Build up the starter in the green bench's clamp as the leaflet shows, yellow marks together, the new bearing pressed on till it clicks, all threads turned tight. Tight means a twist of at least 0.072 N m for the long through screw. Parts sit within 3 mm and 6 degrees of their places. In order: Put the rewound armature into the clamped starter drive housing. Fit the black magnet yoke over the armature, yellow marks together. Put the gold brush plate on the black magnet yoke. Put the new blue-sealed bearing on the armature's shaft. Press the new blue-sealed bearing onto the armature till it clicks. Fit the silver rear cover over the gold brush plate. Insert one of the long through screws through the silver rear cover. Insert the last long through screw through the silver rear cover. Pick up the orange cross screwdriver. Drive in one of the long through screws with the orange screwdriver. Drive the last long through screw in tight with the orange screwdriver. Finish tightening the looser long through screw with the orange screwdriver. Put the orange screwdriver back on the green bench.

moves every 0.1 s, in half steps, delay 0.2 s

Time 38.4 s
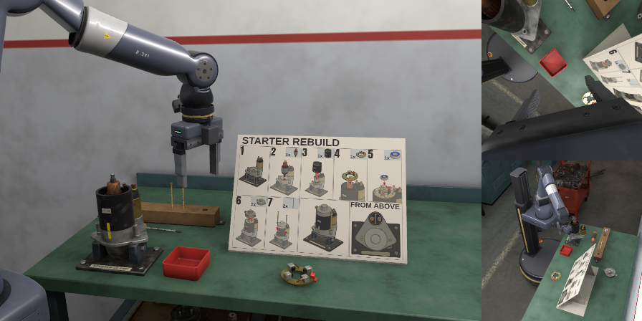C516 R476571462498600507565496575091e412475418

R568526485513572493500
R571528484514574494500
R570530486515574497500
R571534484515574497500
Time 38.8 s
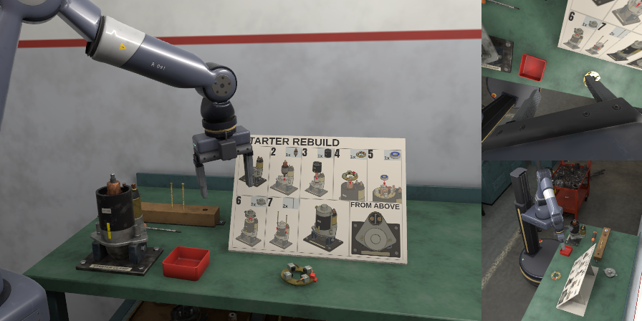C516 R494577458510598515597487522091e421479417

R571536484518572496500
R571540484520572497500
R571548484520574497500
R569554483520572497500
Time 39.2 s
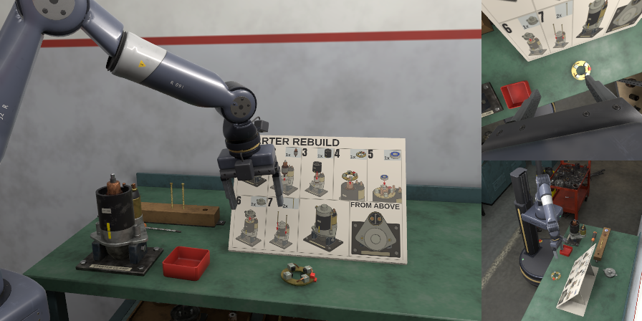C516 R508585456520596519595486471091e428483417

R564566483521570497500
R558572487522564496500
R540566491518550496500
R521554495513536497500
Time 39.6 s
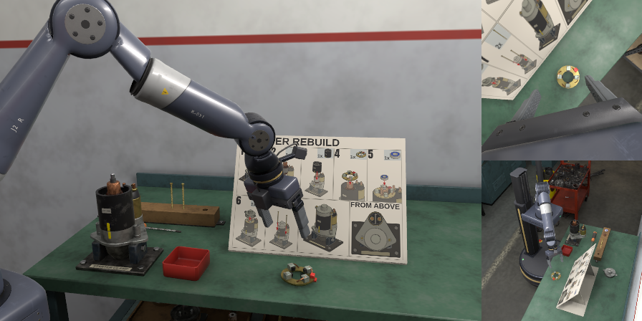C516 R524600452533592520562495421091e441495418

R507538499507518499500
R500526500503506499500
R498512499501502498500
hold
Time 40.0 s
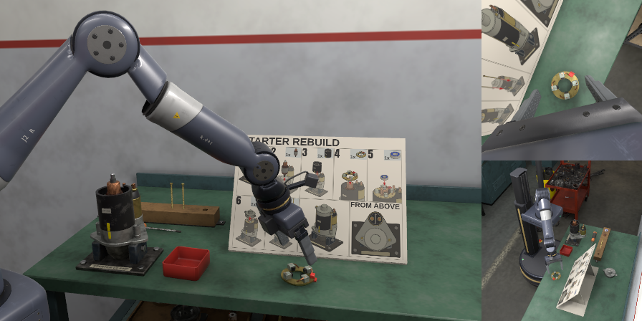C516 R528610451537591520547500412091e446500419

hold
R498498499
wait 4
R497500501
hold
hold
hold
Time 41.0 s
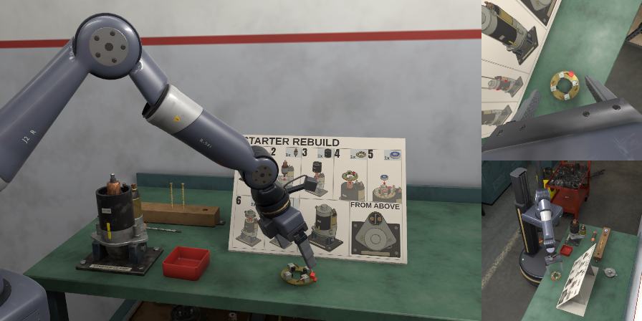C516 R527611451538590520547500412091e446500419

R500518500500502500500
R502536501502504501500
R502538501502504501500
R501530498500504500500
R500520500
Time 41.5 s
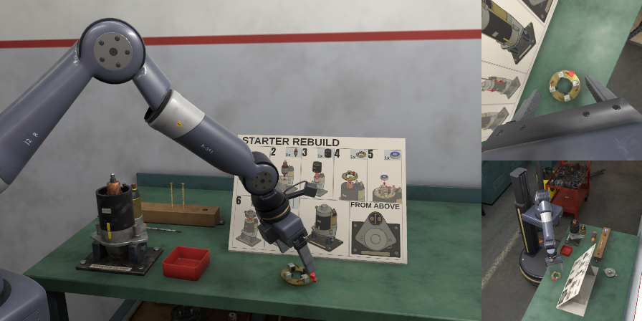C516 R528616452537591520545501411091e449504420

R500514500
R498506499
hold
hold
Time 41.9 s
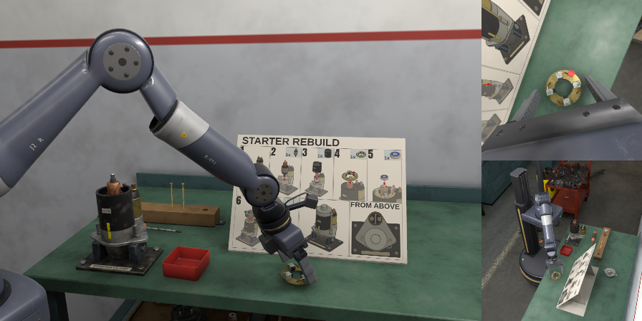C516 R528620452538591519544501410091e450506421

R498500499500500500460
R498500499500500500460
R498498499500500500460
R498498499500500500460
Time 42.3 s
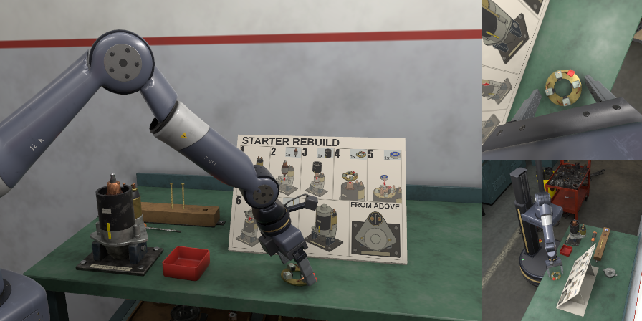C516 R528621451538591519544501410080e450506421

R498498499500500500460
R500498500500500500490
R500498500500500500490
R498498499500500500490
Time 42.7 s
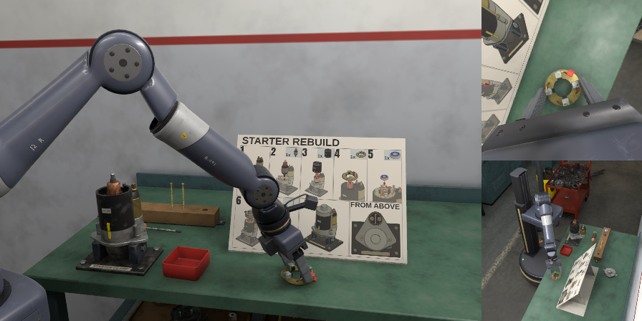C516 R528620451538591519544501410067e450506421

hold
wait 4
R497480501500496500500
R495456502500492500500
R487430503501484498500
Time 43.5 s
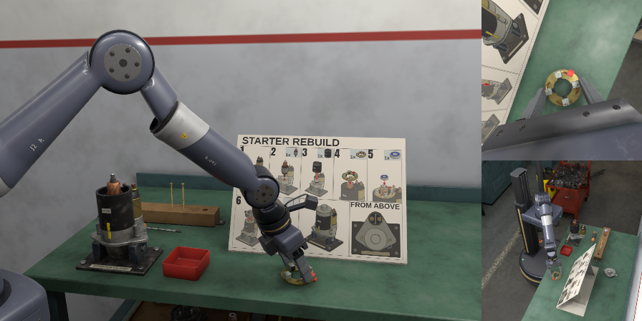C516 R528619452537591519545501411067e450505421

R475414505500476500500
R459404510500470500500
R444406514500464500500
R431414517500460500500
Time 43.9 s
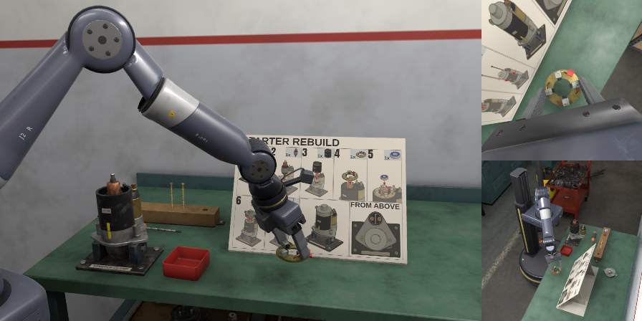C516 R523602453534591525559500419067e441494417

R421418518502458501500
R414428519501456503500
R409434521499452502500
R406440522500452500500
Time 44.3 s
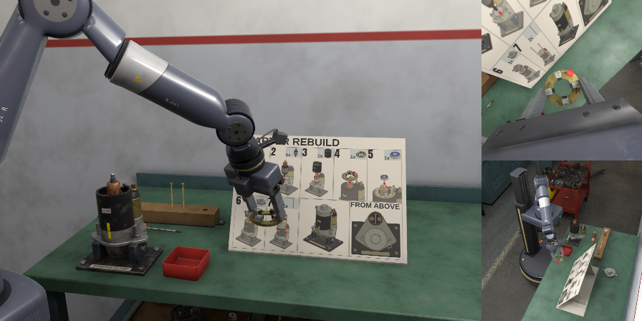C516 R506584457524591535581500442067e427482413

R401444522500450500500
R399450523500450500500
R397454522499450502500
R395458521501452503500
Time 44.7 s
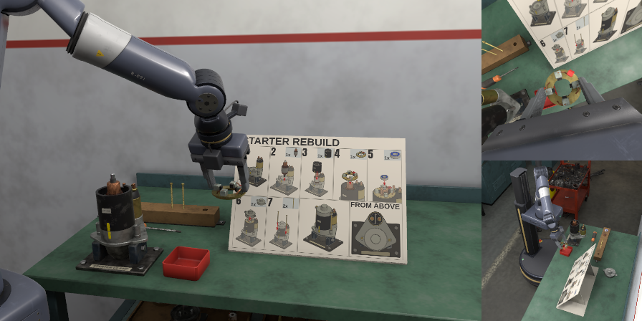C516 R485572462511591541597499475067e412474410

R393462520501452503500
R393466520500452500500
R391468521500454500500
R391474521499456502500
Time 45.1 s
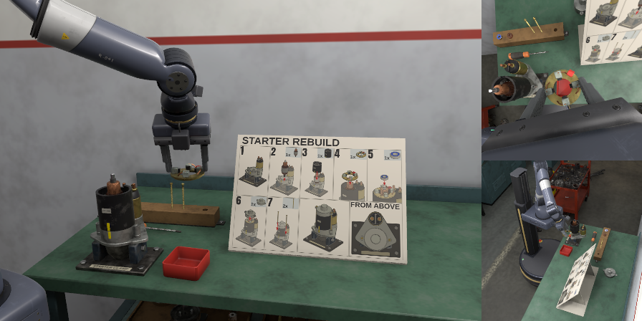C516 R462563466495591542599500512067e399469407

R391478521499458502500
R393484522499462502500
R393492520501466503500
R414504515502474501500
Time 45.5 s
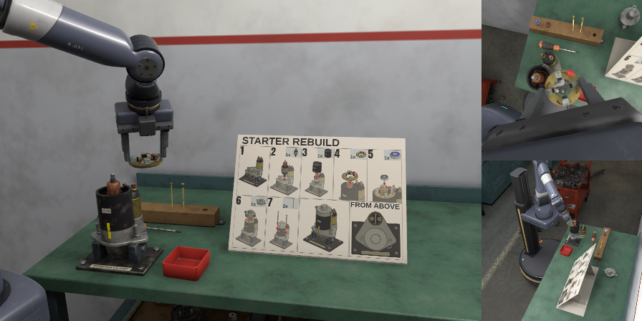C516 R442559470484591539592500538067e390468404

R438514511500482500500
R465520507499488502500
R485520503
R496512500500498500500
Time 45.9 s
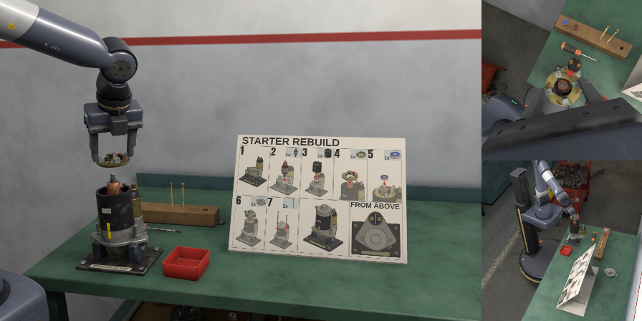C516 R424561473477591535583500555067e384467402

hold
hold
hold
hold
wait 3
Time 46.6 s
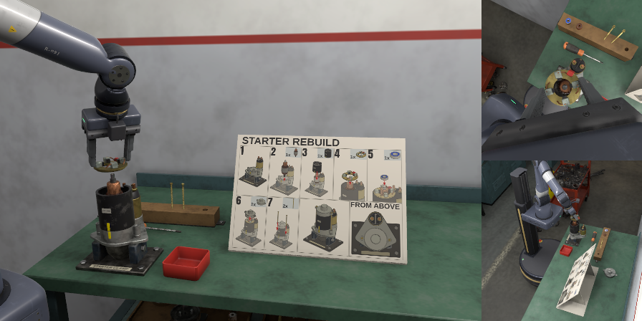C516 R423562474476591535583500556067e385467402

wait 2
R503500499
hold
R500500500
hold
R500500500
R503508499
R504516497
R502518496
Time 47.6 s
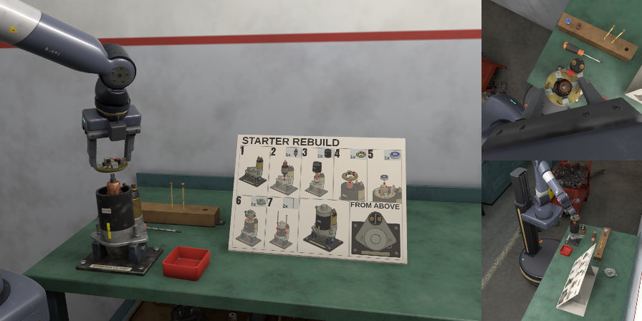C516 R424563474477591535583500556067e385467403

R501516498
R501520498
R500526500
R500532500
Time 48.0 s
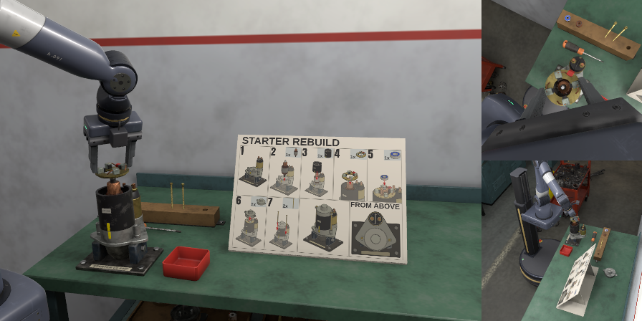C516 R424567473477591535583500556067e387467404

R500536500
R501528498
R501518498
R501512498
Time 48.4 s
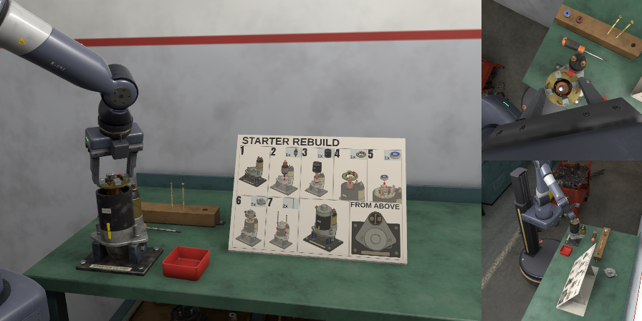C516 R424574473476591535583500556067e391468408

R500508500
R500506500
hold
hold
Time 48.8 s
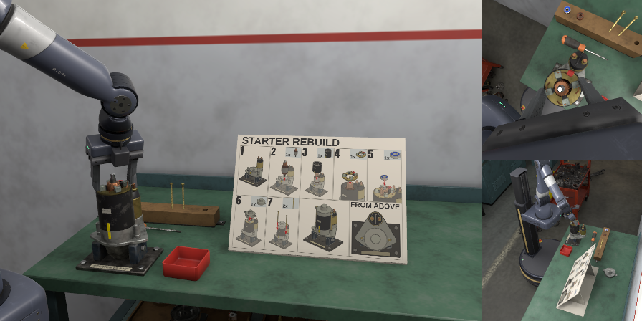C516 R424576473476591535583500556067e391468408

R500502500500500500500
R500502500500500500514
hold
hold
hold
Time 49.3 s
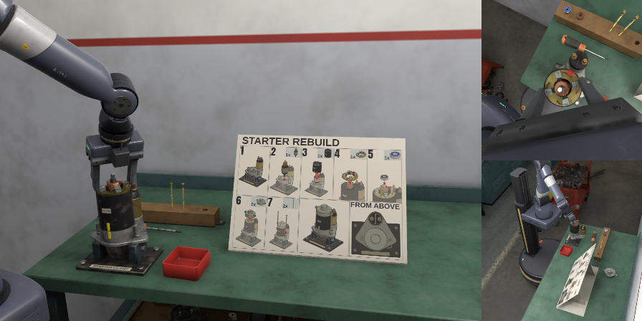C516 R424577473476591535583500556072e391468408

R501498498
hold
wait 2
R499478502500496500500
R495458509501490498465
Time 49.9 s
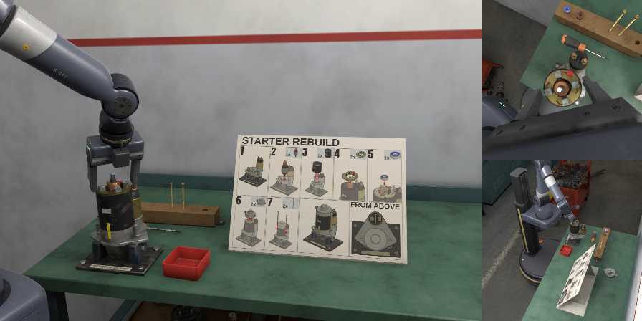C516 R424577473476591535583500556081e392468408

R486458536500474491500
R475470566500456487500
R471486584500444482500
R472500587501438480500
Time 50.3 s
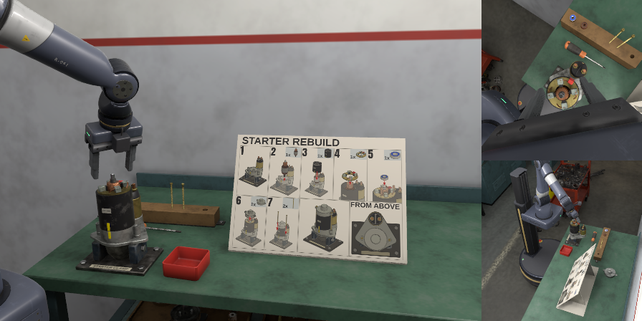C516 R421569481475592530570496571061e390468410

R471508584503434481500
R473514580503432481500
R475518577502432483500
R475520575502432483500
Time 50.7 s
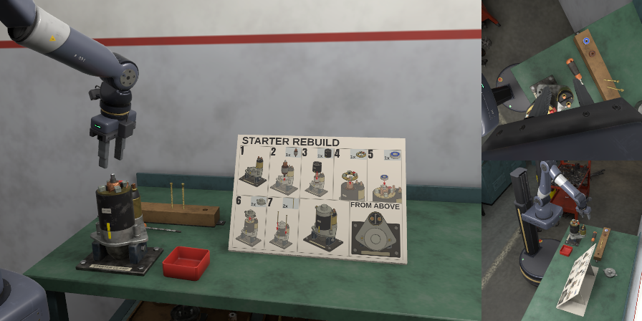C516 R415570500477596519526487596046e394472424

R476524573502432483500
R477528571502432483500
R478534570502432483500
R480538571502430483500
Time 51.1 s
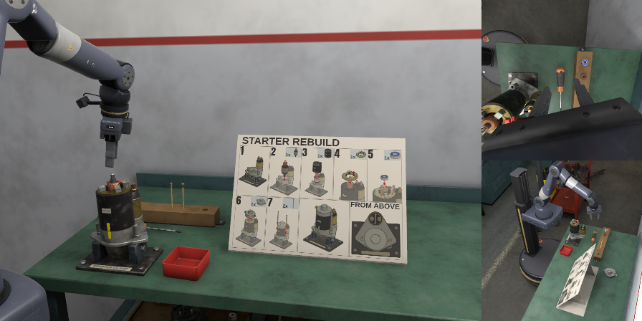C516 R409576517483598509473487595046e395479440

R480548571501430485500
R479556568499432484500
R483566561500438487500
R487570547499446488500
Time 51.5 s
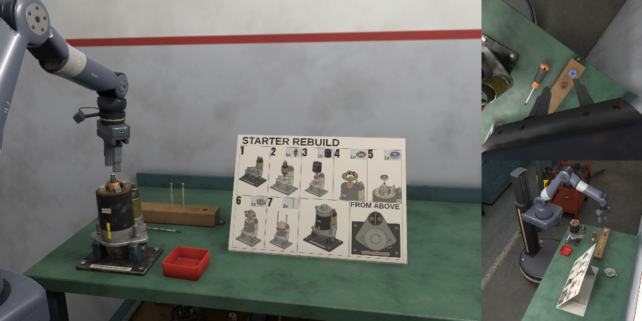C516 R405585530491600502432492573046e393487453

R492566529500458491500
R495552513501472494500
R501534503502486496500
R501524498501494498500
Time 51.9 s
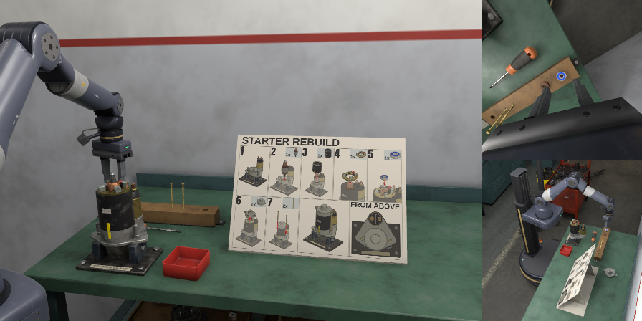C516 R402601540499600499409500541046e391501467

R502512496
hold
hold
hold
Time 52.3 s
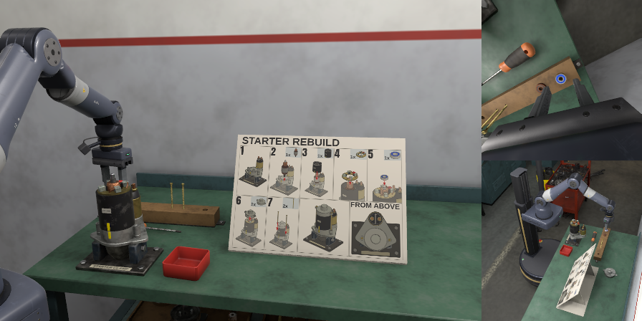C516 R402604540500600500408500538046e391502468

hold
hold
hold
R500496496
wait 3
R500518496
R500536496
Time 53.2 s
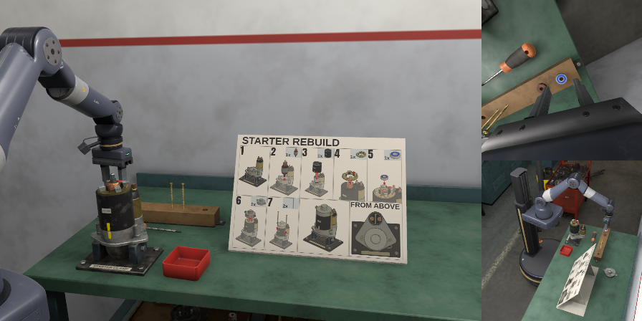C516 R402604540500600500408500538046e391502468

R500538496502500501500
R500530496
R502522496
R501516498
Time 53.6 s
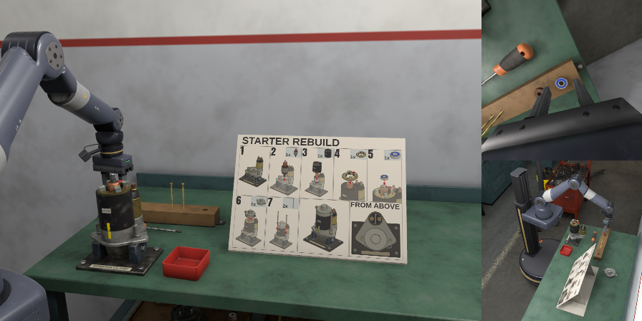C516 R402611539500600500408500538046e391505470

hold
hold
R499498497500500500460
R499498497500500500460
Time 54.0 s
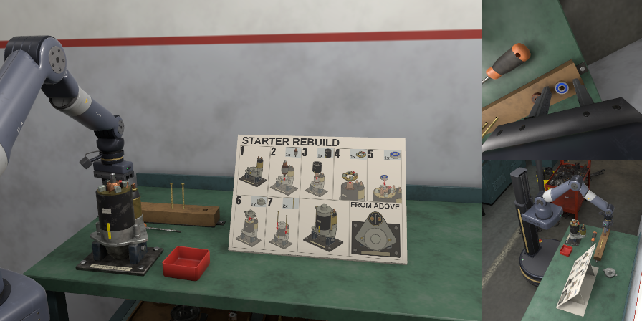C516 R402614539500600500408500538046e392506471

R501498498500500500460
hold
hold
hold
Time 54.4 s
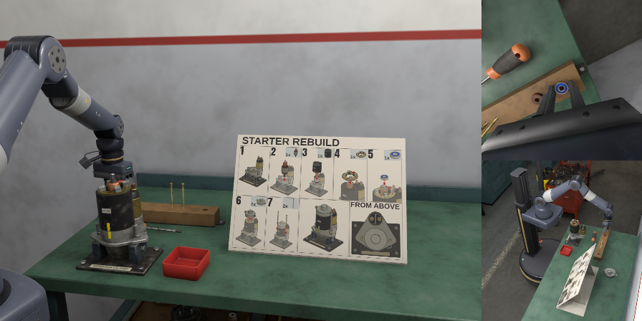C516 R402614539500600500408500538025e392506471

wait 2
R499480497
R500458496500496500500
R503432490500492500500
R506416483500488500500
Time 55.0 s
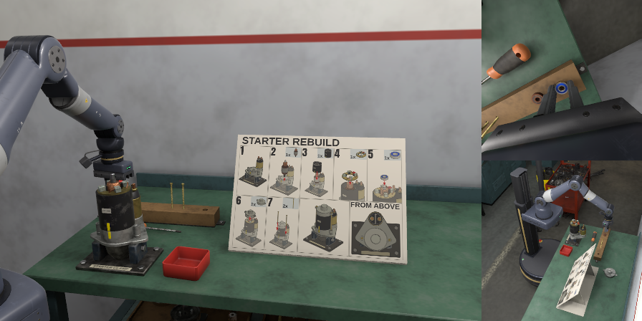C516 R402611539500600500408500538024e391504469

R511406470500482500500
R515406458500480500500
R517410448500478500500
R520414438498476499500
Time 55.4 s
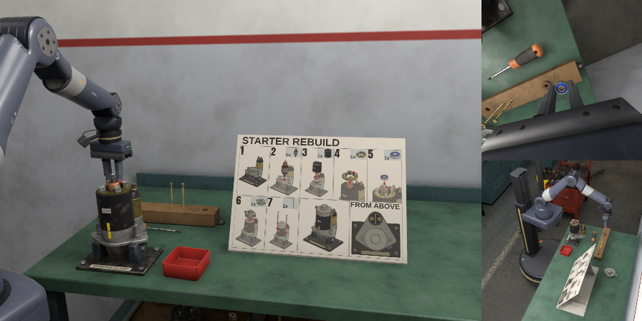C516 R404593535500600501404500527024e391492459

R523422429497476501500
R523430424497474501500
R527436420500474500500
R527440415500474500500
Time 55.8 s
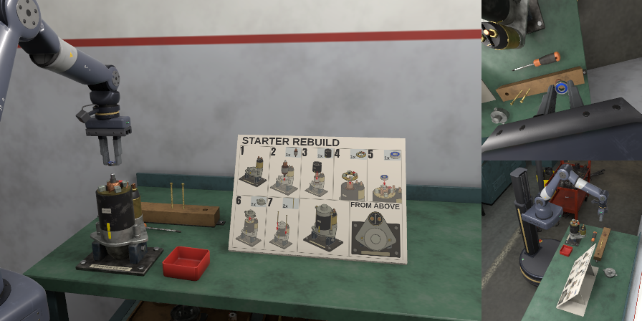C516 R408577523500600500401500512024e391483448

R530446410498474499500
R530454410498476499500
R531460408498476499500
R530466405498478499500
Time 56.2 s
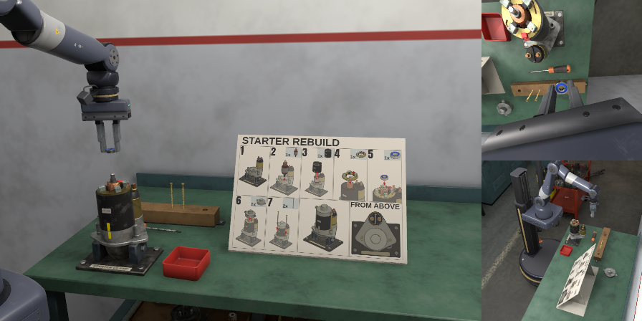C516 R415563503500600500401500490024e389472425

R531476404500480500500
R529488412500482500500
R525502429498486499500
R518514451498492499500
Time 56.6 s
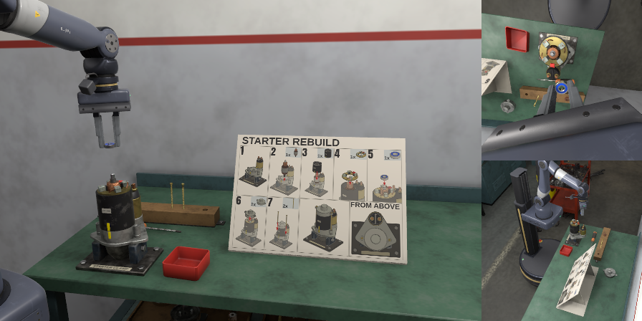C516 R421557482500600501404500474024e386468409

R512520472
R504520488500498500500
R501514498
hold
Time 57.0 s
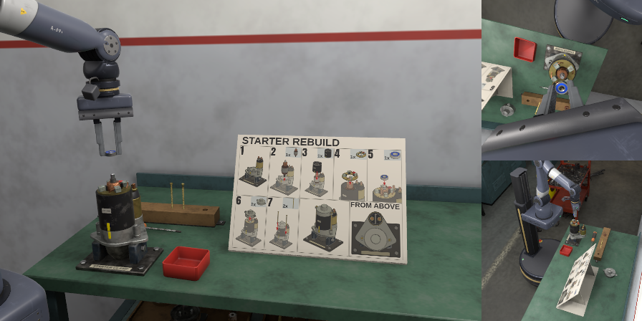C516 R425560473500600500405500468024e385467406

R501500498
hold
hold
hold
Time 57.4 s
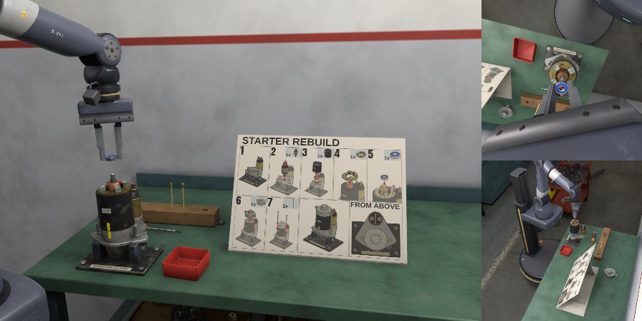C516 R425561473500600500405500468024e385467406

hold
hold
hold
R501500503
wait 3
R498518499
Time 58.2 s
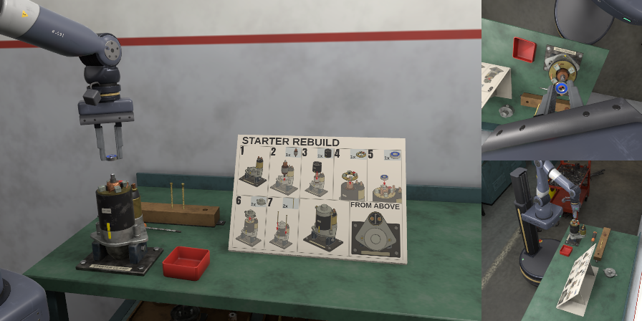C516 R425561473500600500405500468024e385467407

R497534501499498502500
R497534501
R500524500
R498520499
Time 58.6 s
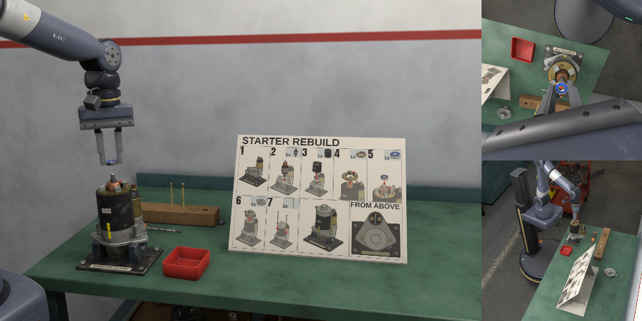C516 R424566473500600500406500467024e387468409

R498518499
R500514500
R500514500
R500512500
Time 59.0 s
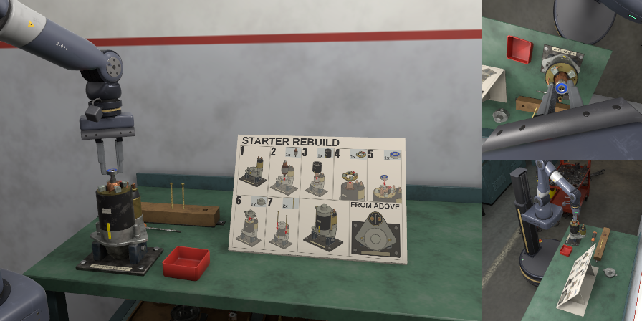C516 R424570473500600499406499467024e387468411

R501510498
hold
hold
hold
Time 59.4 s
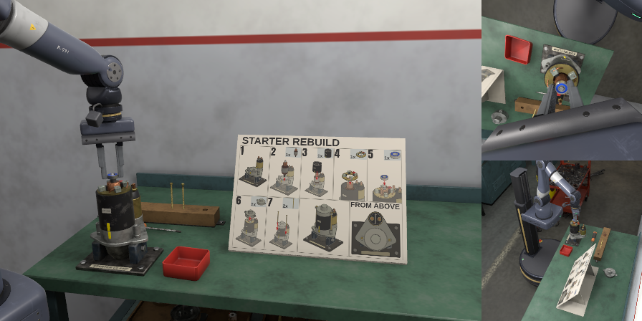C516 R424572473500600500406500467024e388468412

hold
R500502500500500500510
R500502500500500500509
hold
R501498498
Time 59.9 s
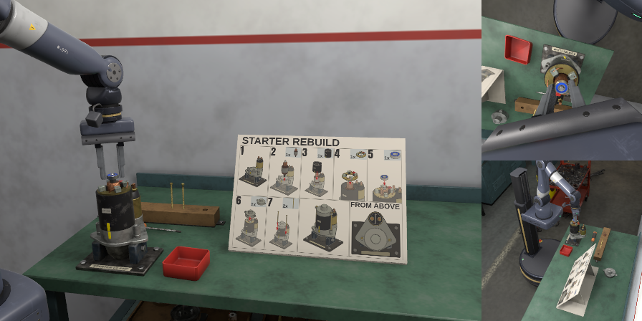C516 R424572473500600500406500467033e388468411

R501496498
R501488498
R501480498
R501484498
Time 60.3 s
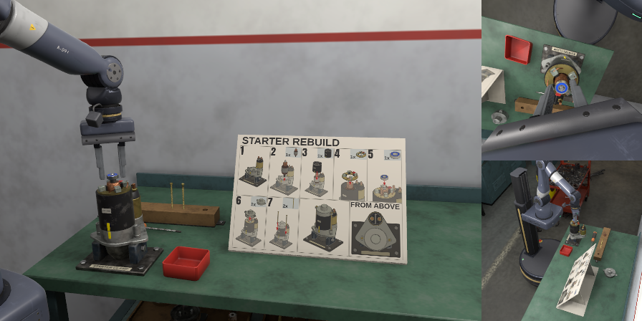C516 R424571473500600500406500467033e388468411

R500494500
hold
R500500500500500500479
hold
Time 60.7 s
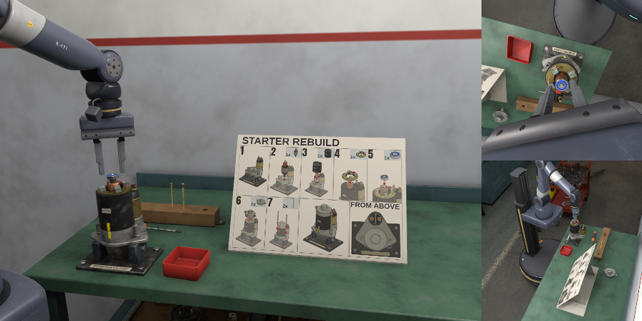C516 R424569473500600500406500467033e387468410

hold
hold
hold
hold
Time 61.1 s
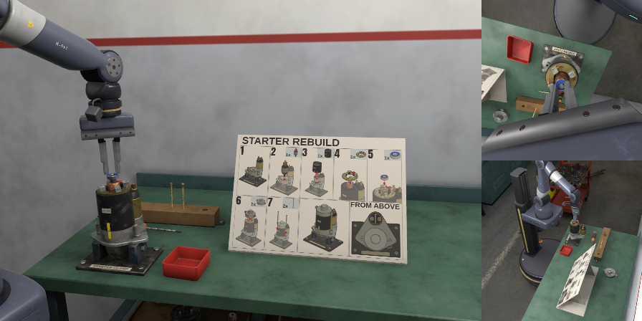C516 R424569473500600500406500467012e387468410

hold
R501502498
R501506498
R500510500
R500512500
R501514498
R501520498
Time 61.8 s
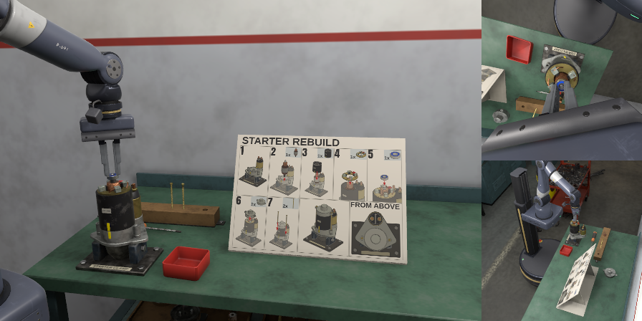C516 R424570473500600500406500467012e387468411

R501524498
R500526500
R500530500
R500534500
